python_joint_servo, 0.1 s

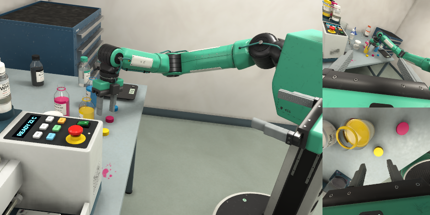R joints 36 61 -20 89 -113 101 91, 582 -552 106, 10 5 -99, -98 -14 -10, 52. L joints 54 35 -34 111 -69 51 -16, 563 37 386, 9 -99 -7, -96 -11 27, 110. Torso joints 544. Camera 1129 266 650, -64 -62 -46, -73 67 11
right.servo_j([0.628, 1.064, -0.349, 1.545, -1.973, 1.766, 1.582])
right.gripper.move(0.052)
left.servo_j([0.939, 0.616, -0.597, 1.933, -1.209, 0.892, -0.284])
left.gripper.move(0.110)
torso.move(0.544)

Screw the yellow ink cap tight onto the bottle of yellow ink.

right.servo_j([0.734, 1.065, -0.482, 1.503, -1.975, 1.834, 1.708])
left.servo_j([0.941, 0.615, -0.597, 1.933, -1.209, 0.892, -0.282])
